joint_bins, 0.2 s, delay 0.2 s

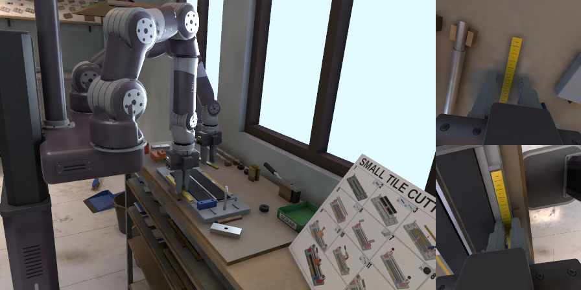R joints -25 15 52 113 -4 0 120, 276 -90 48, 0 0 -100, -100 1 0, 11. L joints -6 50 20 82 0 27 -74, 497 141 30, 0 0 -100, -99 -17 0, 34. Torso joints 755. Base. Camera -117 -946 497, 49 82 -30, 86 -50 6

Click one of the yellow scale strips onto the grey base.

128 128 128 128 128 128 128 0 128 128 128 128 128 128 128 92 128 128 128 128
